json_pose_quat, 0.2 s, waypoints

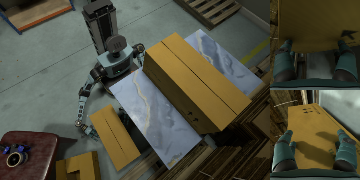R 475 -548 200, 89 33 -32, -35 3 -94, 112, tips 19 -66 131, 19 66 131, -19 68 130, -19 -65 132. L 503 -266 201, 50 -75 -43, -62 4 -78, 112, tips 18 67 131, 19 -67 131, -19 -66 131, -19 66 131. Camera 721 -338 1573, -28 25 -93, 60 80 3
{"right": {"position": [0.475, -0.548, 0.200], "rotation": [0.504, -0.629, 0.512, -0.296], "gripper": 0.112, "thumb": [0.019, -0.066, 0.131], "index": [0.019, 0.066, 0.131], "middle": [-0.019, 0.068, 0.130], "ring": [-0.019, -0.065, 0.132]}, "left": {"position": [0.503, -0.266, 0.201], "rotation": [0.019, -0.442, 0.722, -0.532], "gripper": 0.112, "thumb": [0.018, 0.067, 0.131], "index": [0.019, -0.067, 0.131], "middle": [-0.019, -0.066, 0.131], "ring": [-0.019, 0.066, 0.131]}}

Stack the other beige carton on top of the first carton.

{"right": {"position": [0.418, -0.555, 0.228], "rotation": [0.507, -0.627, 0.511, -0.297], "middle": [-0.019, 0.064, 0.132], "ring": [-0.019, -0.068, 0.131]}, "left": {"position": [0.452, -0.285, 0.232], "rotation": [0.010, -0.424, 0.730, -0.536], "gripper": 0.103, "thumb": [0.020, 0.064, 0.132], "index": [0.019, -0.065, 0.132]}}
